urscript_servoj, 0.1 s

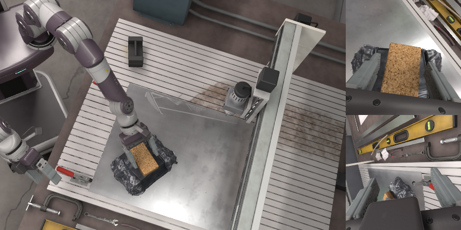R joints -19 -2 64 62 21 7 49, 589 7 190, 69 29 -66, -47 -52 -72, 94. L joints 17 29 36 73 -73 -9 -115, 646 333 102, 71 6 -70, 9 -100 0, 78. Torso joints 632. Camera 973 83 1563, -27 26 -93, 47 88 11
servoj([-0.3357, -0.0318, 1.1096, 1.0904, 0.3741, 0.1308, 0.8570]) # right
rq_move(0) # right
servoj([0.2949, 0.5059, 0.6196, 1.2714, -1.2804, -0.1545, -2.0074]) # left
rq_move(44) # left
set_torso([0.632])

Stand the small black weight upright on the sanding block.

servoj([-0.3360, -0.0340, 1.1101, 1.0923, 0.3738, 0.1300, 0.8573]) # right
servoj([0.3030, 0.4466, 0.5385, 1.3913, -1.3154, -0.1514, -1.9396]) # left
